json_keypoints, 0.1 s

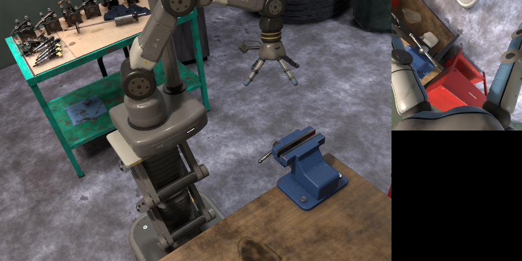R 218 366 1073, 20 -13 -97, 2 99 -13, 126, tips 0 -103 101, 102 0 102, 0 102 102, -102 0 102. Camera 967 -279 1783, -67 31 -67, 53 84 -14
{"arm": {"points": [194.1, 381.9, 1189.4, 216.8, 293.6, 1082.6, 220.1, 438.4, 1063.4], "thumb": [0.0, -102.8, 101.5], "index": [102.1, 0.0, 102.4], "middle": [0.0, 102.1, 102.4], "ring": [-102.1, 0.0, 102.4]}}

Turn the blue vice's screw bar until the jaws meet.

{"arm": {"points": [201.0, 364.1, 1149.8, 234.5, 268.0, 1052.9, 240.3, 411.0, 1023.4], "thumb": [0.0, -104.7, 98.5], "index": [104.8, 0.0, 98.2], "middle": [0.0, 104.8, 98.2], "ring": [-104.8, 0.0, 98.2]}}
